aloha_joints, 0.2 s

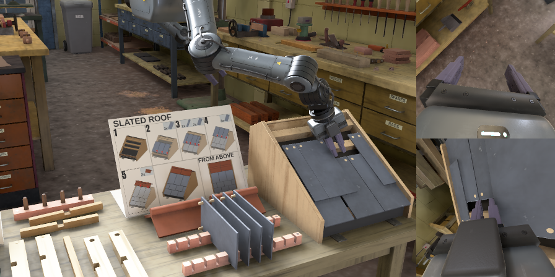R joints -27 46 50 70 -68 -18 135, 281 -731 173, 48 -3 -88, -84 26 -47, 16. L joints -3 74 -38 101 -15 -2 -147, 428 382 140, 55 -38 -74, -75 -61 -25, 94. Torso joints 544. Base. Camera -597 -1732 671, 39 85 -35, 91 -41 1
[-0.059, 1.287, -0.669, 1.770, -0.254, -0.028, -2.559, 1.00, -0.472, 0.804, 0.879, 1.213, -1.185, -0.309, 2.362, 0.17, 0.544, 0.000, 0.000, 0.000]

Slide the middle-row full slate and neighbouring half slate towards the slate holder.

[-0.060, 1.288, -0.669, 1.771, -0.253, -0.029, -2.559, 1.00, -0.509, 0.791, 0.911, 1.228, -1.198, -0.302, 2.348, 0.17, 0.544, 0.000, 0.000, 0.000]
